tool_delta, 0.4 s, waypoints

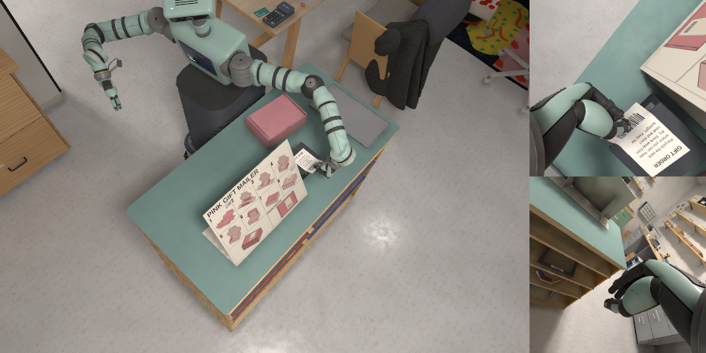R -544 1271 970, 6 99 -16, 38 -17 -91, 9, tips 13 29 104, 18 50 105, 4 50 105. L 281 1334 731, -56 64 53, -47 -77 43, 0, tips 12 -29 105, 17 -39 104, 3 -43 104. Base. Camera 2239, 5 89 46, 100 -5 0

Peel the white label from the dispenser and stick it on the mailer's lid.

R501501500500500500499t500500500i500500500m500499500 L499534480507500500500t502484494i500503498m500502500 B500500500
